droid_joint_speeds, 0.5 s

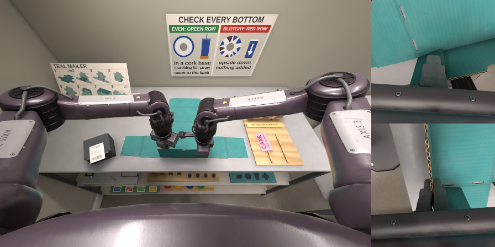R joints 87 23 -115 102 -65 -8 79, 407 -71 79, 0 0 -100, 100 -2 0, 3. L joints 81 28 -104 99 -73 -11 139, 429 89 87, 0 0 -100, -36 -93 0, 0. Torso joints 825. Base. Head 0 54. Camera 129 0 705, 58 0 -82, 0 -100 0

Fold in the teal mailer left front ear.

[0.00, 0.00, 0.00, 0.00, 0.00, 0.00, 0.00, 1.00, 0.01, 0.23, 0.04, -0.14, 0.08, 0.13, -0.22, 0.64, 0.000, 0.000, 0.000, 0.000, 0.00, 0.00]
